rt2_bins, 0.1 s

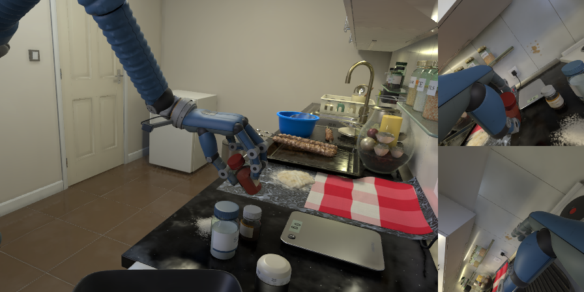R 791 -131 215, 10 99 7, 99 -10 2, 154, tips 26 -17 196, 37 167 199, 7 168 200, -22 168 194. L 763 489 98, 50 12 -86, -86 -7 -51, 41, tips 26 -41 197, 42 -108 200, 11 -108 199, -19 -69 90. Camera 994 -263 401, -37 89 -28, 91 40 8

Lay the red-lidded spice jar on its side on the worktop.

0 128 128 128 128 128 128 0 128 128 128 128 128 128 128 128 128 128 128 128 126 128 127 138 123 118 211 128 128 128 128 128 128 128 128 128 128 128 128
